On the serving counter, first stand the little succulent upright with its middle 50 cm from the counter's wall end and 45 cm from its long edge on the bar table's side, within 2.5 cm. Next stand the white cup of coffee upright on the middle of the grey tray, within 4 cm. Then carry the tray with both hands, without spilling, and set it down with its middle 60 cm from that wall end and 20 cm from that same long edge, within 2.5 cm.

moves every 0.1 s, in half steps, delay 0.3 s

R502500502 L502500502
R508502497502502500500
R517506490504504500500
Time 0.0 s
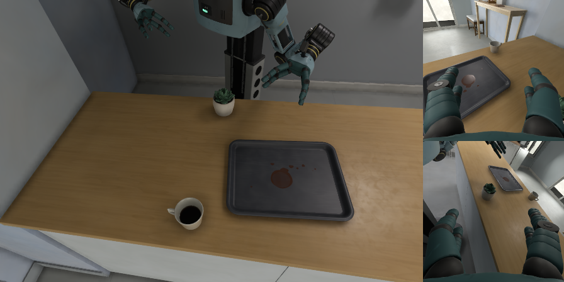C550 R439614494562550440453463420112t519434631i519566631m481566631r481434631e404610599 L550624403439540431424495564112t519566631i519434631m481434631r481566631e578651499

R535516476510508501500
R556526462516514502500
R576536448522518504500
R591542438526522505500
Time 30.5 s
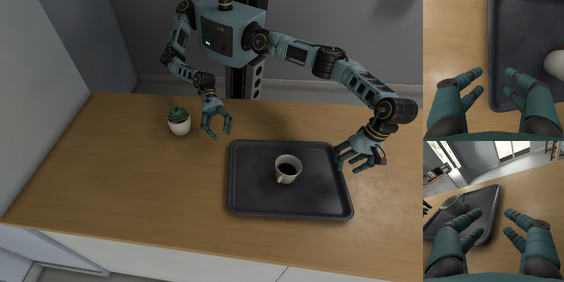C550 R497660391524535410407536489035t518474631i519526631m481526631r481474631e445653506 L599664358480598494402480508036t519526631i519474631m481474631r481526631e594621436

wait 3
L497508506
L495520506
L495538506
L495548506
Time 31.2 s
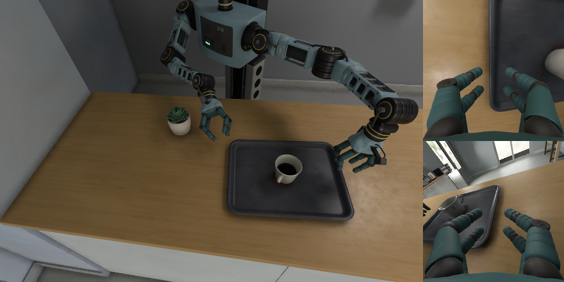C550 R497660391524535409407536489035t518474631i519526631m481526631r481474631e445653506 L599664358480598495402480508036t519526631i519474631m481474631r481526631e594621436

L499546508
L499538508
L499528506
L499522506
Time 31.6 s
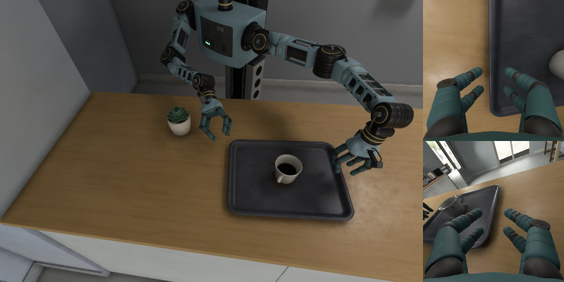C550 R497660391524535409407536489035t518474631i519526631m481526631r481474631e445653506 L598670358480598495402480508036t519526631i519474631m481474631r481526631e595620437

L499514506
hold
L498510504
Lm500497501
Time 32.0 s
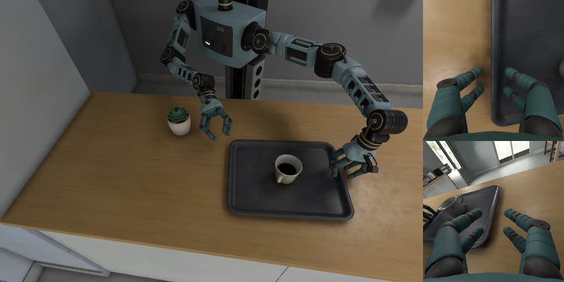C550 R497660391524535409407536489035t518474631i519526631m481526631r481474631e445653506 L598674358480598495402480508036t519526631i519474631m481475631r481526631e595620437

hold
Lm500496502
Lt500495500i500505500m500502502r500495500
L496506504m500502501
L494506503t500495500i500505500m500503501r500495500
L492506503t500495500i500505500m500503501r500495500
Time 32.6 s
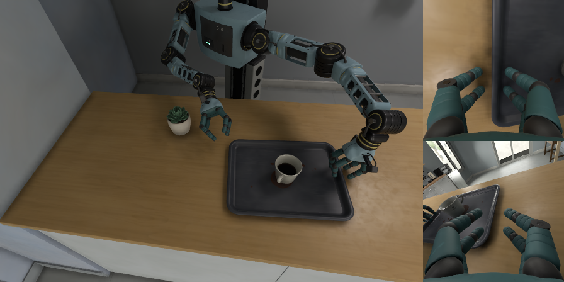C550 R497660391524535409407536489035t518474631i519526631m481526631r481474631e445653506 L598675358481598495402481508036t519526631i519474631m481476630r481526631e595620437

R500498502 L490506503t500495500i500505500r500495500
L490506503t500495500i500505500m500503501r500495500
Lt500495500i500505500m500503501r500495500
L492508501t500495500i500505500m500503501r500495500
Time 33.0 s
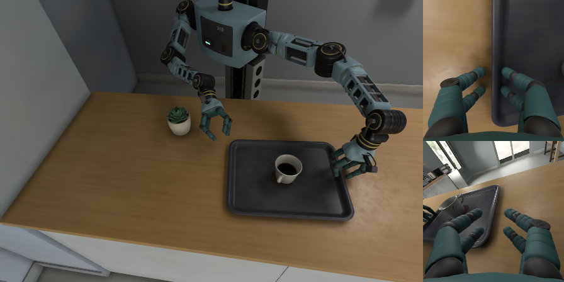C550 R497660391524535409407536489035t518474631i519526631m481526631r481474631e445653506 L598675359481598495402481508025t519520631i519479631m481478630r481521631e595620437

Lt500495500i500505500m500503501r500495500
L494508501t500495500i500505500m500503501r500497500
Lt500501500i500501500r500501500
L496506502m500502501r500501500
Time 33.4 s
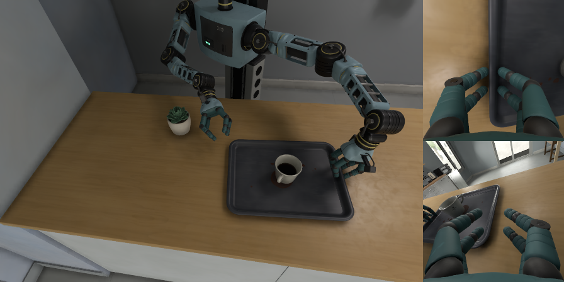C550 R497660391524535409407536489035t518474631i519526631m481526631r481474631e445653506 L597675359481598495402481508012t519513631i519485631m481483630r481514631e595620437

Lt500499500i500503499m500498501r500499500
Lt500489496i500517493m500510497r500484494
Lt500480491i500530484m500524488r500471485
Lt500475486i500538475m500533480r500464477
Lt500477487i500537474r500467477
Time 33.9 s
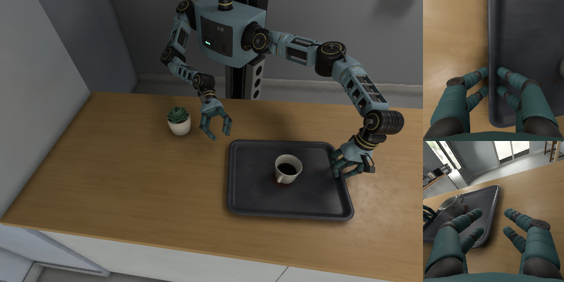C550 R497660391524535409407536489035t518474631i519526631m481526631r481474631e445653506 L597675359480598495402481508010t519512631i519486632m481486630r481514631e595619437

Li500537474r500468478
Lt500479488i500536475m500530481
Lr500469479
L493502505
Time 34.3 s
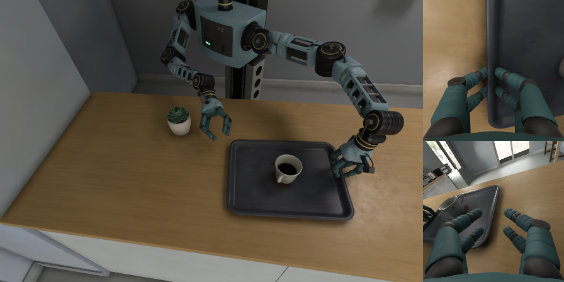C550 R497660391524535409407536489035t518474631i519526631m481526631r481474631e445653506 L596675359479598495402480508004t519508629i519488631m481488629r481509630e595620437

L487502509
L476502515
L465502522
L459502526
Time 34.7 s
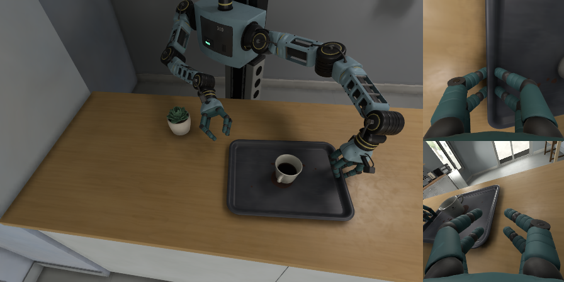C550 R497660391524535409407536489035t518474631i519526631m481526631r481474631e445653506 L596675359479598495402479507004t519508629i519488631m481488629r481509630e596619438

L459502528
L465502524t500481489i500537475m500531480r500469480
L472502521
L480502516
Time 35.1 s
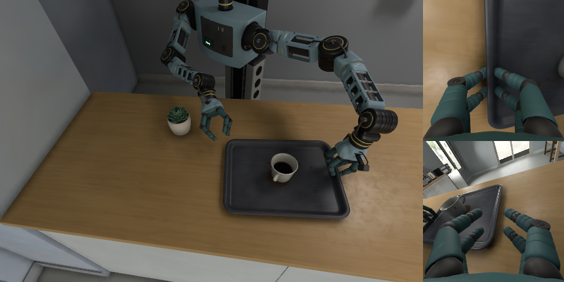C550 R497660391524535409407536489035t518474631i519526631m481526631r481474631e445653506 L593675361479598495402479507004t519508629i519488631m481488629r481509630e597615440

hold
hold
hold
hold
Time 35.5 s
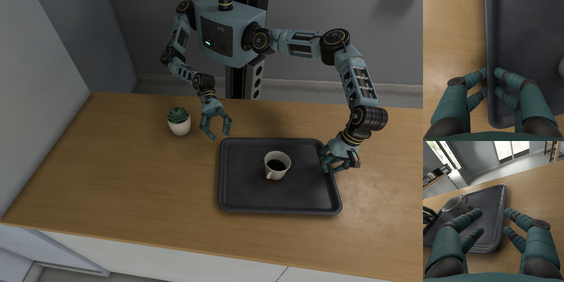C550 R497660391524535409407536489035t518474631i519526631m481526631r481474631e445653506 L588675364479598495402479507004t519508629i519488631m481488629r481509630e599611443

R498508496500498500500
R499518490498494500500
R500534486498492500500e507490495
R497546488e505488494
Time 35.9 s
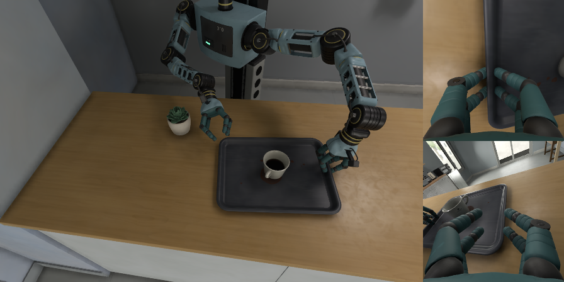C550 R497660391524535409407536489035t518474631i519526631m481526631r481474631e445653506 L588675364479598495402479507004t519508629i519488631m481488629r481509630e599611443

R497546492500496500500
R496540496 Lt499482491i500537474
R498530500
R500524502e504498498
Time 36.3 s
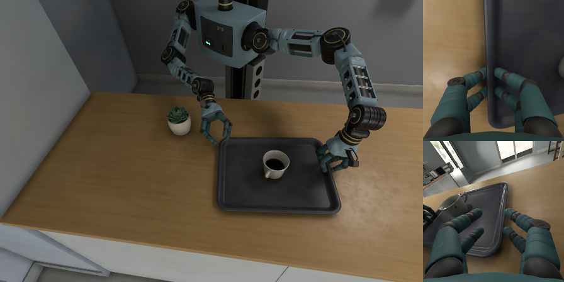C550 R497665389527534410408536486035t518474631i519526631m481526631r481474631e445652506 L588675364479598495402479507004t519508629i519488631m481488629r481509630e599611443

R500516504
hold
hold
hold
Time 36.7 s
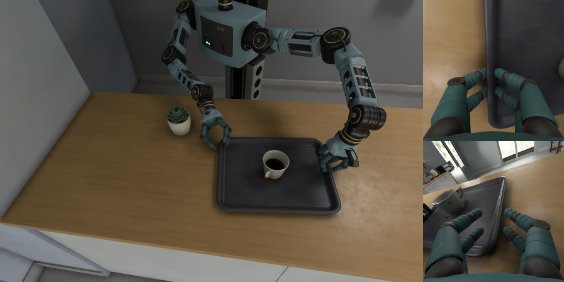C550 R497671388528534410408536485035t518474631i519526631m481526631r481474631e446653506 L588675364478598495402479507004t518508629i519488631m481488629r481509630e599611443

hold
R502502502t500505500i500495500m500495500r500505500
R504504502e505490494
R506504503t500505500m500495500e505488494
R506504503t500505500i500496500m500496500r500504500e503486494
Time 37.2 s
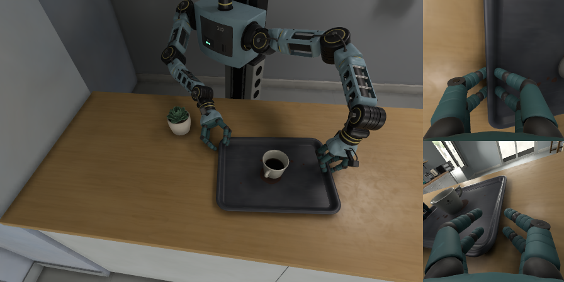C550 R497671388527534410408535485035t518474631i519526631m481525631r481474631e446652505 L587675364478598495402479507004t518508629i519488631m481488629r481509630e599611443

R508504503t500505500i500496500m500496500r500504500e505488494
R506504503t500505500i500496500m500496500r500504500e505488494 Li500538473m500532479r500470481
R506504503t500505500i500496500m500496500r500504500e505488494
R506504503t500505500i500496500m500497500r500504500e505488494
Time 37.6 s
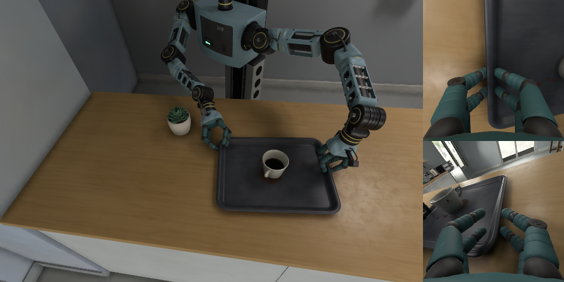C550 R497672388527534410408535485023t518481631i519520631m481518631r481480631e446651505 L587675364478597495402479507004t518508629i519488631m481488629r481509630e599611443

Rt500505500i500496500m500497501r500504500
R504504502t500505500i500496500m500497501r500504500
Rt500505500i500496500m500497501r500504500
Rt500505500i500496500m500496500r500504500
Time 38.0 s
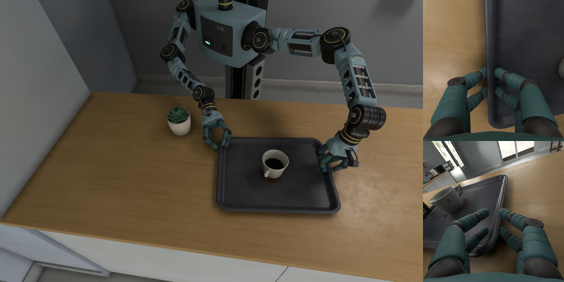C550 R498672388527534410408535485013t518486631i519516631m481514630r481484631e446649504 L587675364478597495403479507004t518508629i519488631m481488629r481509630e599610443

Rt500505500i500496500m500496500r500504500
Ri500496500m500496500r500504500
Ri500496500m500501500r500504500
Ri500495500r500499500
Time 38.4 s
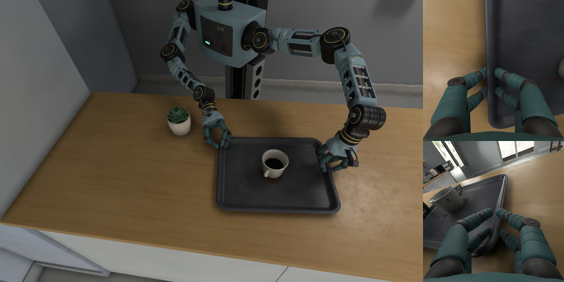C550 R498673388527534410408535486001t518493631i519511631m481509631r481489631e446649504 L587675364478597495403479507004t518508629i519488631m481488629r481509630e599611443

Rt500506497i500492496m500491496r500508496
Rt500508496i500489494m500487495r500512494
R502500502t500503498i500497497m500495498r500504498
R502494502498500500500t500503499i500497499m500496499 L498498502496500498500
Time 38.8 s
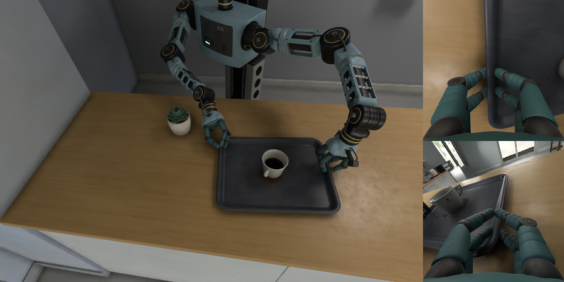C550 R498673388527534410408535485000t518495631i519509631m481509631r481491631e446649504 L587676364478597495403479507004t518508629i519488631m481488629r481509630e599611443

R502488504496500502500t500502499i500497499 L500492504494498497500
R502478504492498501500e502514504 L500484504492498499500
R502470504490498503500e504516504 L500472504490500499500
R501462506r500504499e506516505 L500462504
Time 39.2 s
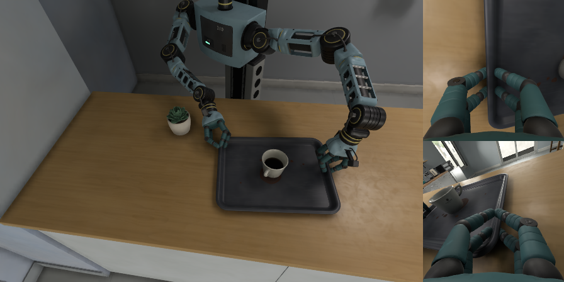C550 R498673388527534410408535486000t518496631i519509631m481508631r481491630e446649504 L587675364478597494403478507004t518508629i519488631m481488629r481509630e599610444

R501456508494500501500e508510503 L499458506492502497500t500482491i500538472r500471482
R501460506 L499460506
R502466504 L500468504
L500478502
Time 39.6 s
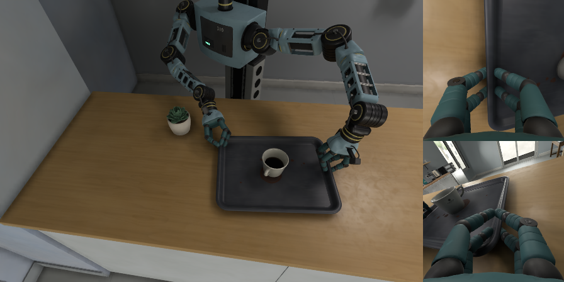C550 R498669388527531409407534483000t518496631i519509631m481510632r481492630e445652505 L587672364477597491403477506004t518508629i519487632m481489629r481509629e600608446

hold
hold
Rt500502499 L500496504
hold
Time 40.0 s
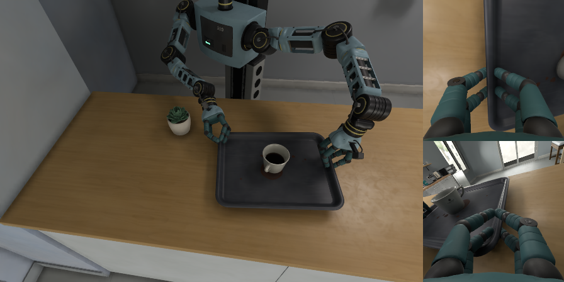C550 R498665388527530409407533483000t518496631i519509631m481510632r481493630e445651505 L587668364476597491403477507004t519508630i519487631m481489629r481509629e600607446

Ri500497498 Li500539471r500471483
R500494504 L500496504
R499488506 L498488504
R497478506 L496478502
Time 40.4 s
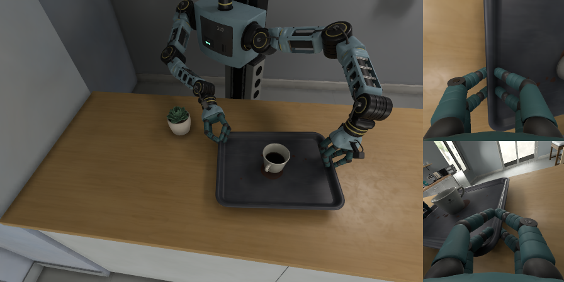C550 R499664388527530409407533483000t518496631i519509631m481510632r481493630e445651505 L587667364476597491403477507004t519508630i519487632m481489629r481509629e600607446

R495464508498502500500 L492464499494502495500
R491450507498504500500 L488452497494504495500
R485436506 L480438496494504495500
R475424505498504500500e483464492 L471428493494506495500
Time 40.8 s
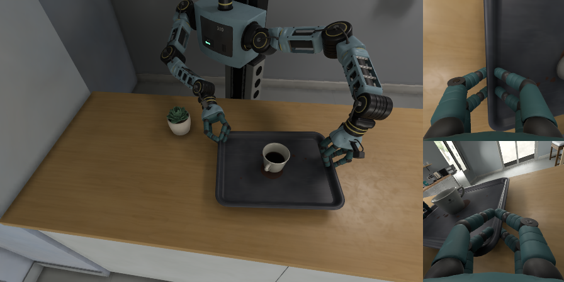C550 R498663388527530409407533483000t518496630i519509630m481511632r481493630e445651505 L587666364476597491403477507004t519508630i519488631m481489629r481509629e600606446

R461418506498506500500e475458493 L455420489494506495500
R445416504498506500500 L437418485494506495500
R425422502500506500500 L420424481494506495500
R410432498500506500500 L404432477494506495500
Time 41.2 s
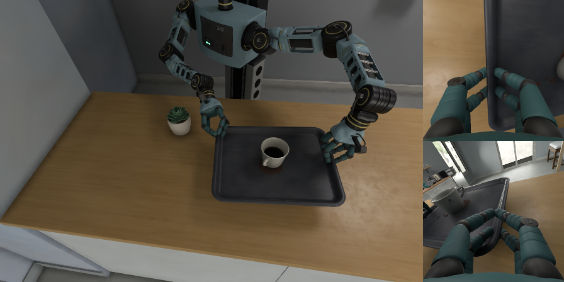C550 R496655388526530408407533485000t518496630i519509630m481510632r481493630e443648505 L585658363476597491403477509004t519508630i519488631m481489629r481509629e599605445

R396446497500506500500 L390448476494506497500i500539470r500472484
R386460494500506500500 L380462477494506497500
R380474493498506500500e456476515 L376476476494506497500
R378486493e458476516 L372486478494506497500
